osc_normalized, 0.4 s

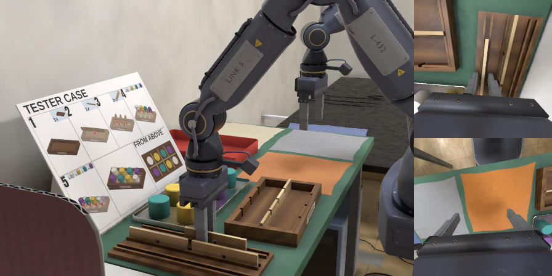R 412 -169 129, 0 0 -100, 0 100 0, 110. L 431 366 33, 0 0 -100, -7 100 0, 22. Base. Camera -7 1102 472, 48 -83 -28, -87 -50 -2

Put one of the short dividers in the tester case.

[0.000, 0.000, 0.000, 0.000, 0.000, 0.000, -1.00, 0.005, 0.003, 0.000, 0.000, 0.000, 0.000, 0.99, 0.000, 0.000, 0.000]
